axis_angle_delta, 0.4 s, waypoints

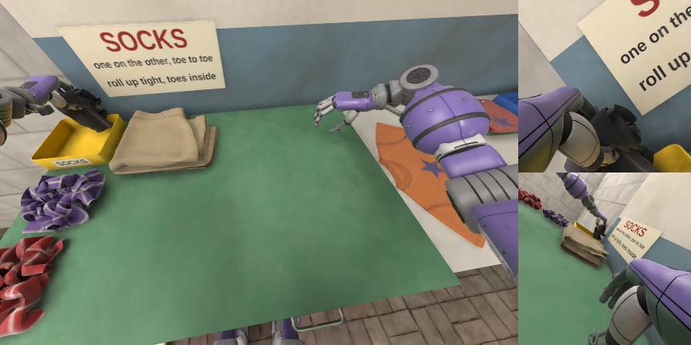R 602 -211 912, 9 36 -93, 23 90 37, 41, tips 15 19 124, 21 75 125, 4 75 125, -13 76 122. L 682 597 945, 52 8 -85, -84 -13 -53, 14, tips 18 -32 125, 20 -62 126, 4 -61 125, -13 -56 122. Base. Head 0 55. Camera 167 0 1277, 57 0 -82, 0 -100 0

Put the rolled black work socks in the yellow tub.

right position: 0.0 0.0 0.0; thumb: 0.0 0.0 0.0; index: 0.0 0.0 0.0; middle: 0.0 0.0 0.0; ring: 0.0 0.0 0.0
left position: -1.7 -0.2 -2.6; rotation: -0.51 0.86 0.02 0.9; gripper: 0.0; thumb: -0.2 -1.4 -0.4; index: 0.0 0.9 -0.3; middle: 0.0 0.3 -0.1; ring: 0.0 0.2 0.0
base: 0.0 0.0 0.0
